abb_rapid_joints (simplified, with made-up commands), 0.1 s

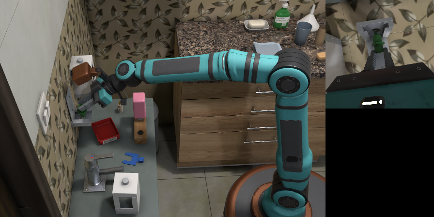R joints 4 9 100 59 30 -73, 898 40 203, 76 38 -53, -45 89 -1, 22. Camera 365 931 1202, 17 -68 -72, -97 -24 0
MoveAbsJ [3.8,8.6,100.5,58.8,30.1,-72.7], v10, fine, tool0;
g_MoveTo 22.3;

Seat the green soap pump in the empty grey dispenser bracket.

MoveAbsJ [3.7,9.4,102.0,62.3,28.9,-76.6], v150, fine, tool0;
g_MoveTo 0.0;
